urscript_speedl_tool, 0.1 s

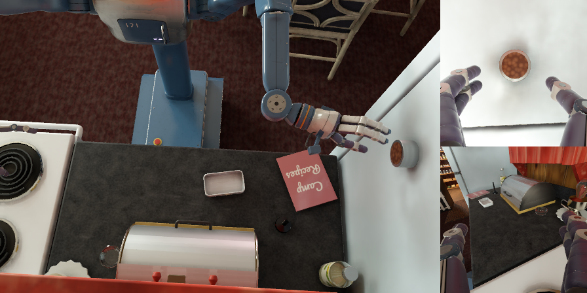R -604 988 368, 88 19 -43, -45 5 -89, 126, tips 0 -75 146, 12 74 147, -12 74 147. L 355 741 301, 92 3 -38, 0 100 9, 90, tips 0 54 145, 12 -53 147, -12 -53 147. Camera 1196, 1 93 36, 100 -1 0

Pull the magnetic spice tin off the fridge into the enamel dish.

speedl(in_tool([0.000, 0.000, 0.000, 0.00, 0.00, 0.00]), a=5) # right
rq_move(0) # right
set_thumb([0.000, 0.000, 0.000]) # right
set_index([0.000, 0.000, 0.000]) # right
set_middle([0.000, 0.000, 0.000]) # right
speedl(in_tool([-0.004, 0.014, 0.093, 0.00, 0.00, 0.00]), a=5) # left
rq_move(80) # left
set_thumb([0.000, -0.030, 0.000]) # left
set_index([0.000, 0.033, 0.000]) # left
set_middle([0.000, 0.033, 0.000]) # left
